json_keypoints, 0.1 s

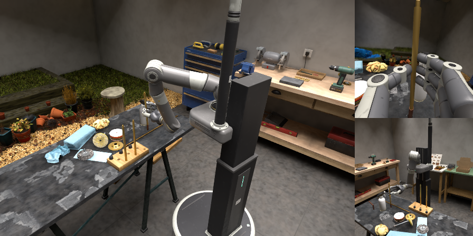R 594 159 184, 100 4 0, 4 -100 5, 6, tips 0 -16 175, 30 14 178, 0 14 178, -30 14 178. Base. Camera -718 991 1024, 66 -56 -51, -64 -77 3
{"arm": {"points": [474.2, 154.2, 183.7, 593.6, 171.9, 183.2, 594.6, 145.5, 184.6], "thumb": [0.0, -15.7, 175.2], "index": [30.3, 14.2, 178.0], "middle": [0.0, 14.1, 177.8], "ring": [-30.3, 13.9, 177.9]}, "base": [0.0, 0.0, 0.000]}

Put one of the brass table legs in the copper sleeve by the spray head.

{"arm": {"points": [474.6, 148.1, 167.0, 594.1, 162.5, 167.7, 594.9, 142.5, 167.9], "thumb": [0.0, 6.8, 164.2], "index": [30.3, 1.4, 173.1], "middle": [0.0, 2.8, 173.1], "ring": [-30.3, 2.3, 173.3]}, "base": [0.2, 0.0, 0.000]}
